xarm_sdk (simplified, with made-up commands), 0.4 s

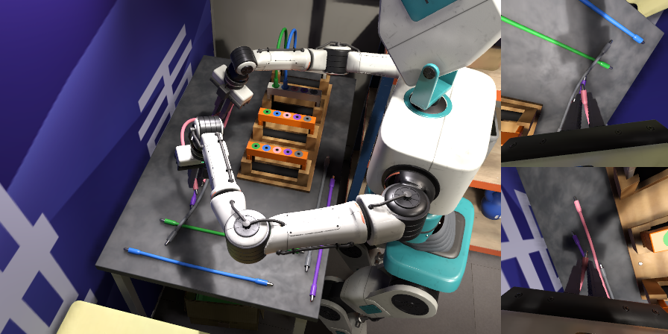R 647 -99 101, 35 -2 -93, -89 30 -35, 13. L 582 178 104, 26 -4 -96, 72 67 17, 13. Base. Camera 111 833 1120, 27 -58 -77, -91 -42 0
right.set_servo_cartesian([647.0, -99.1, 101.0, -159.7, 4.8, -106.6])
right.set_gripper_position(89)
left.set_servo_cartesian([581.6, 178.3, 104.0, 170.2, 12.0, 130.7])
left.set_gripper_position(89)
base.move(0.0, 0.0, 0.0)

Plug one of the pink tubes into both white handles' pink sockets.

right.set_servo_cartesian([665.3, -73.6, 139.5, -151.9, 14.6, -117.9])
right.set_gripper_position(2)
left.set_servo_cartesian([631.8, 178.9, 136.8, 165.6, 25.5, 134.9])
left.set_gripper_position(2)
base.move(-0.2, 0.0, 0.0)
